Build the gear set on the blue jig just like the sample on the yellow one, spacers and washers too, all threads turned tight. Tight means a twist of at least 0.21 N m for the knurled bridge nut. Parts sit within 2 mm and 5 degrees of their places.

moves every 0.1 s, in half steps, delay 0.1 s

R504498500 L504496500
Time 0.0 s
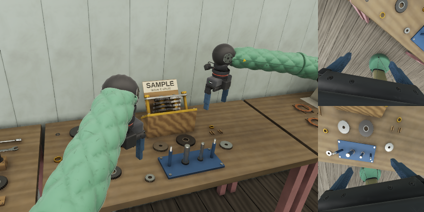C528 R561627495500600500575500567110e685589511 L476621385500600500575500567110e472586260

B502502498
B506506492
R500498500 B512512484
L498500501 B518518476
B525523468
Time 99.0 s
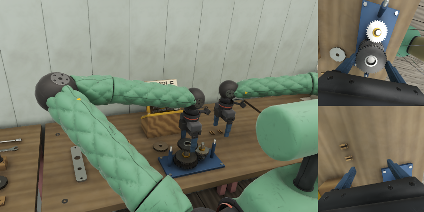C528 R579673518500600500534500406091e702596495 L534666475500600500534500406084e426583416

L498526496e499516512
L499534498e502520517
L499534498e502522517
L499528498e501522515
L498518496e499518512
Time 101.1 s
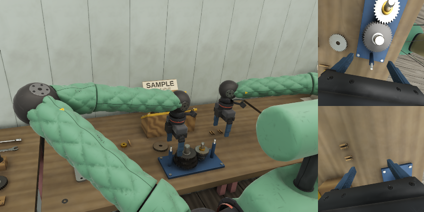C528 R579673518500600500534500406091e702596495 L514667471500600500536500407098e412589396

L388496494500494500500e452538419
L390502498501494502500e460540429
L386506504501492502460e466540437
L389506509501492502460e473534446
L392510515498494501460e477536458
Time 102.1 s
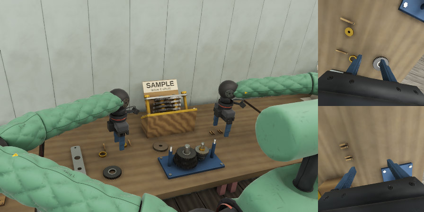C528 R579673518500600500534500406091e702596495 L456673477501600500547499412053e396606366

L430526531
L450528525501498502500
L469526519501498502500
L487520509
L496512502
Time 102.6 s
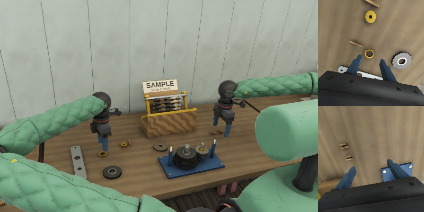C528 R579673518500600500534500406091e702596495 L441680484500600500549500413053e395609367

L502504499
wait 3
L502496499
hold
L504494500
hold
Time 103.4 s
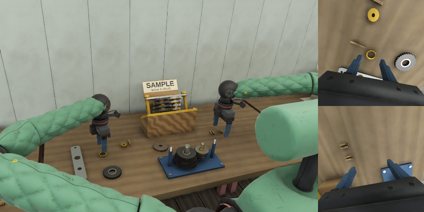C528 R579673518500600500534500406091e702596495 L440682485500600500549500413053e395610367

hold
hold
L502500499500496500500
L504502498500492500500
L504504500500488500500e504496516
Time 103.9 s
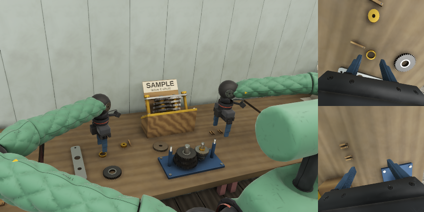C528 R579673518500600500534500406091e702596495 L441682485500600500551500414053e395610367

L504506500500484500500
L503508501500484500500
L502512499500486500500
L502518499500488500500
L504524498500492500500
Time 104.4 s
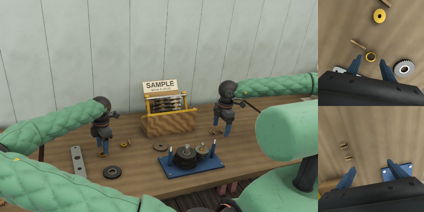C528 R579673518500600500534500406091e702596495 L441685485500600500562500421053e396610368

L504526498
L504524498
L502516499
L502508499
L502502499
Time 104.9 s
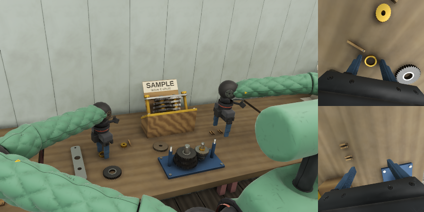C528 R579673518500600500534500406091e702596495 L441692485500600500564500423053e395613369

hold
L502498499501500502460
L502498499501500502460e504496516
L504496498500500500460e504496516
L502494499500500500460e503498514
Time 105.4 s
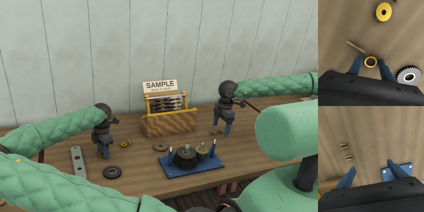C528 R579673518500600500534500406091e702596495 L441693485500600500564500423034e395612369

L502496499500500500490e502500512
L502496499500500500490
L504492498500500500490
L505478497
L514458497
L538438495500502500500
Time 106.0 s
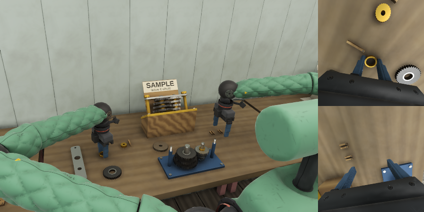C528 R579673518500600500534500406091e702596495 L442690485500600500564500423034e395611369

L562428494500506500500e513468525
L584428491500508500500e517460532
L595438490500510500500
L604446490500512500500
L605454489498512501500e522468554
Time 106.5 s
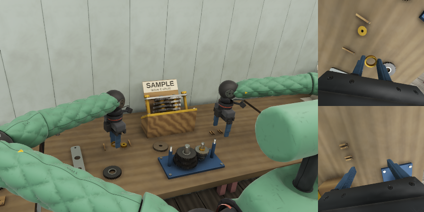C528 R579673518500600500534500406091e702596495 L461673483500600501558501419034e399602374

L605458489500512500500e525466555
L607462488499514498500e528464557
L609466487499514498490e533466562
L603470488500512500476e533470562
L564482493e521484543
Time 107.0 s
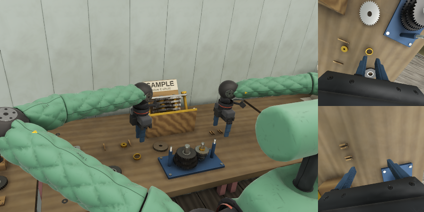C528 R579673518500600500534500406091e702596495 L489664480499600500548500412016e407592387

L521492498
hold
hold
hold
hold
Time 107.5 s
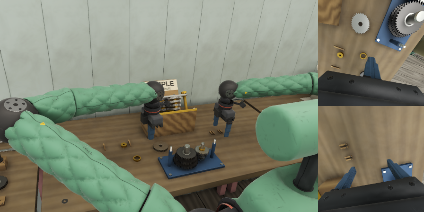C528 R579673518500600500534500406091e702596495 L494663479500600500547500412000e407591389

L495494498
L484494500
L466512500500504500500
L451536501500508500500
L446556501500512500500e483538489
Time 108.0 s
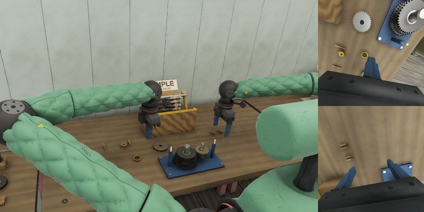C528 R579673518500600500534500406091e702596495 L489664480500600500545500411000e405595386

L455564501500516500540
L470558500500514500540
L484548500500510500540
L493532499501506502529
L499522498501504502500
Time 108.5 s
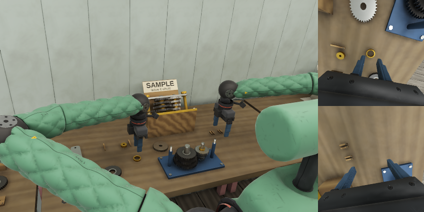C528 R579673518500600500534500406091e702596495 L480679481500600500536500407042e402602384

L501508497
hold
hold
hold
L501508497
L501520497e502506512
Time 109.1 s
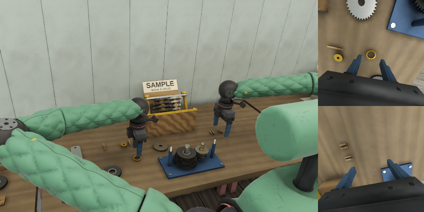C528 R579673518500600500534500406091e702596495 L480682480499600500534500406052e401604384

L501530497e500510513
L499532498e502514517
L501530497
L501524497
L502514499
